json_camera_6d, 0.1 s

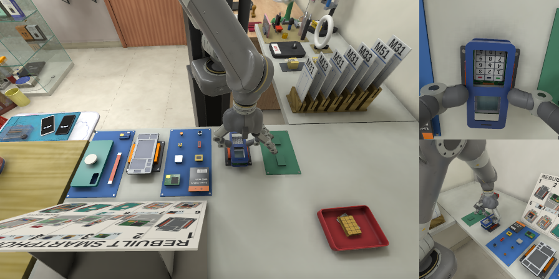R 99 19 637, 4 60 80, 100 -3 -3, 45, tips 0 -37 159, 30 112 167, 0 32 160, -30 112 167. Base. Camera 586, -4 -60 -80
{"arm": {"position": [0.099, 0.019, 0.637], "rotation": [-0.009, -0.802, 0.597, 0.999, -0.034, -0.030], "gripper": 0.045, "thumb": [0.000, -0.037, 0.159], "index": [0.030, 0.112, 0.167], "middle": [0.000, 0.032, 0.160], "ring": [-0.030, 0.112, 0.167]}, "base": [0.000, 0.000, 0.000]}

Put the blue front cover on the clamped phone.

{"arm": {"position": [0.100, 0.022, 0.641], "rotation": [-0.008, -0.802, 0.598, 0.999, -0.030, -0.027], "gripper": 0.042, "thumb": [0.000, -0.035, 0.158], "index": [0.030, 0.118, 0.162], "middle": [0.000, 0.030, 0.159], "ring": [-0.030, 0.112, 0.167]}, "base": [0.000, 0.000, 0.000]}
